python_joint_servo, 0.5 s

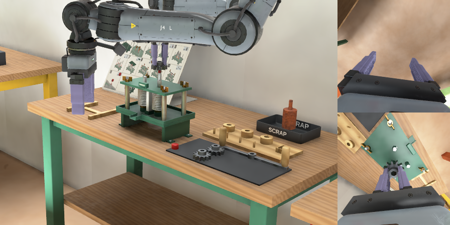R joints 13 10 34 76 14 -92 20, 422 -546 257, 0 0 -100, 94 35 0, 25. L joints 20 -4 -12 76 2 -96 10, 536 139 293, 0 0 -100, 0 100 0, 94. Torso joints 756. Camera 230 1414 673, 8 -95 -29, -100 -9 2
right.servo_j([0.229, 0.171, 0.599, 1.320, 0.251, -1.604, 0.342])
right.gripper.move(0.025)
left.servo_j([0.342, -0.071, -0.210, 1.332, 0.040, -1.681, 0.182])
left.gripper.move(0.094)
torso.move(0.756)

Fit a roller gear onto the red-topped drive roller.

right.servo_j([0.240, 0.166, 0.615, 1.253, 0.237, -1.541, 0.328])
right.gripper.move(0.014)
left.servo_j([0.342, -0.071, -0.210, 1.331, 0.040, -1.680, 0.182])
